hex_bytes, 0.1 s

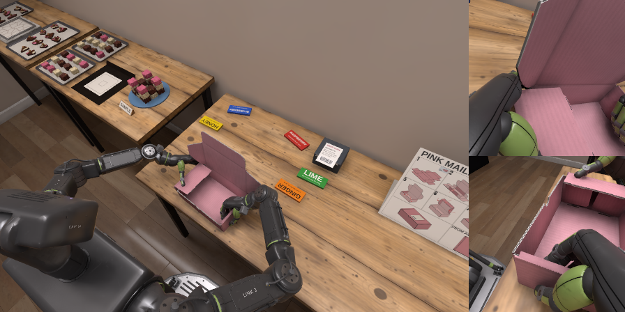R -104 1012 437, -31 87 -38, -78 0 62, 10, tips 14 33 124, 21 57 124, 4 59 124, -12 57 121, -27 58 109. L -232 971 630, 56 50 -65, -71 -11 -70, 96, tips 18 26 115, 21 -120 115, 4 -119 117, -13 -117 116, -29 -111 97. Base. Camera 1842, -6 80 60, 100 8 0

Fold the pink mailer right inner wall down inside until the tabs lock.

8087F08357FE891804FFD800800800800800800800800800800800800800800800800800800800800800000800800800800800800800800800800800800800800800800800800
